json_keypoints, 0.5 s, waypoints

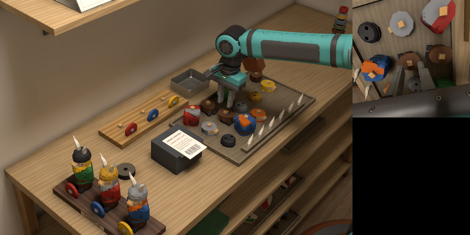R 608 141 88, 1 0 -100, 99 10 1, 28. Base. Camera -240 1190 1043, 57 -55 -61, -68 -73 3
{"arm": {"points": [606.9, 140.4, 207.7, 583.9, 138.6, 87.6, 631.2, 143.4, 87.9]}, "base": [0.0, 0.0, 0.000]}

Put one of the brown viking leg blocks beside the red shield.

{"arm": {"points": [602.9, 136.5, 172.5, 579.5, 135.6, 52.4, 627.0, 137.8, 52.5]}, "base": [-0.1, -0.1, 0.000]}
